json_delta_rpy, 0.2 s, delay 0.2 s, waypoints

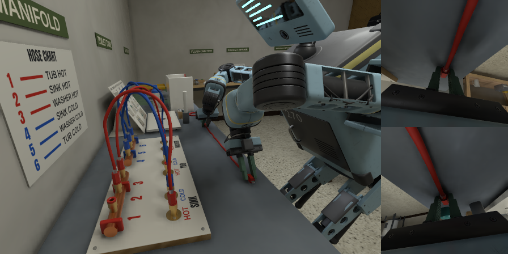R 383 -443 16, 0 -57 -82, 100 -1 0, 19. L 377 117 16, 0 57 -82, -100 -1 0, 19. Base. Camera 649 643 380, -15 -94 -32, -98 18 -4

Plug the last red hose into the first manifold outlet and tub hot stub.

{"right": {"position": {"x": 9.8, "y": -1.8, "z": 30.0}, "rotation": {"roll": 7.0, "pitch": -4.3, "yaw": -5.1}, "grip": 0.00}, "left": {"position": {"x": 41.1, "y": 2.8, "z": 40.0}, "rotation": {"roll": -8.2, "pitch": -2.8, "yaw": 2.9}, "grip": 0.00}, "base": {"forward": 0.4, "left": -0.1, "turn_left": 0.0}}
